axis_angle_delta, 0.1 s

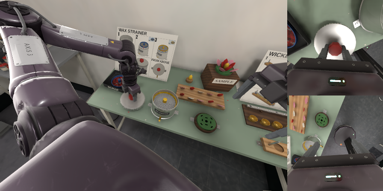R 414 -82 317, -1 0 -100, -64 -77 1, 110. L 370 353 64, 0 -1 -100, -26 -97 1, 43. Camera 113 51 581, 47 39 -79, 64 -77 0

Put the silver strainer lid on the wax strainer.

right position: -0.1 0.0 0.0
left position: 0.2 -0.4 4.6; rotation: 0.06 0.11 0.99 1.8; gripper: 3.2
